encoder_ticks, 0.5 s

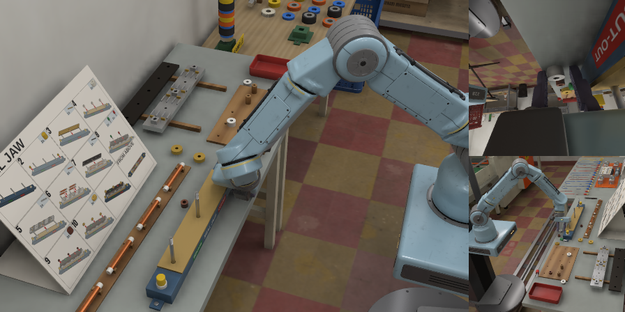R joints -25 45 1 101 -47 59 -57, 538 143 16, 0 -44 -90, 100 0 0, 32. Torso joints 505. Base. Camera 238 1097 1003, 25 -71 -66, -94 -33 0
1764,2562,2056,3194,1511,2716,1404,32,505,0,0,2048

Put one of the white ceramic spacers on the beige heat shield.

1764,2563,2056,3193,1511,2716,1405,15,505,0,0,2048
